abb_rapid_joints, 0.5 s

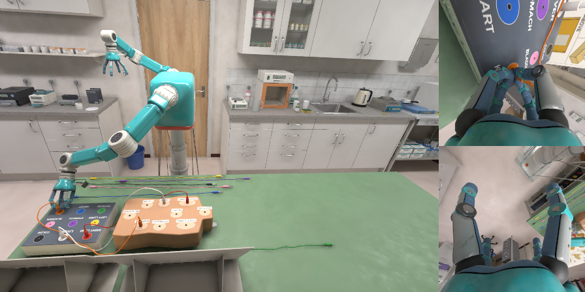R joints 104 45 -53 91 113 -115 -13, 397 -126 1396, -1 0 -100, 0 100 0, 126, tips 0 -73 123, 72 0 123, 0 72 123, -72 0 123. L joints 31 56 -46 69 -154 80 156, 461 619 924, 6 65 -75, -68 58 45, 2, tips 0 11 120, 4 0 121, 0 -4 122, -14 0 122. Torso joints 616. Base. Camera -155 1350 1625, -10 -88 -47, -99 9 5
T_ROB_R: MoveAbsJ [104.0,44.8,-53.2,90.8,112.9,-115.3,-13.0], vmax, fine, tool0;
T_ROB_R: g_MoveTo 126.1;
T_ROB_R: Set_thumb [0.0,-72.6,123.2];
T_ROB_R: Set_index [72.4,0.0,123.3];
T_ROB_R: Set_middle [0.0,72.4,123.3];
T_ROB_R: Set_ring [-72.4,0.0,123.3];
T_ROB_L: MoveAbsJ [31.3,56.0,-45.9,69.4,-153.5,80.2,155.6], vmax, fine, tool0;
T_ROB_L: g_MoveTo 2.2;
T_ROB_L: Set_thumb [0.0,11.3,120.2];
T_ROB_L: Set_index [3.9,0.0,121.2];
T_ROB_L: Set_middle [0.0,-4.2,122.4];
T_ROB_L: Set_ring [-13.9,0.0,121.9];
Set_torso [616.2];
Set_base [0.0,0.0,0.0];

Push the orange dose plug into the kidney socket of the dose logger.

T_ROB_R: MoveAbsJ [104.0,44.7,-53.2,90.6,112.8,-115.3,-13.1], vmax, fine, tool0;
T_ROB_R: Set_thumb [0.0,-72.5,123.2];
T_ROB_R: Set_middle [0.0,72.3,123.3];
T_ROB_L: MoveAbsJ [31.2,56.5,-45.6,70.1,-152.7,80.4,155.1], vmax, fine, tool0;
T_ROB_L: g_MoveTo 28.4;
T_ROB_L: Set_thumb [0.0,22.7,124.2];
T_ROB_L: Set_index [20.0,0.0,123.1];
T_ROB_L: Set_middle [0.0,-19.6,123.2];
T_ROB_L: Set_ring [-22.1,0.0,123.9];
Set_base [0.1,0.0,0.0];
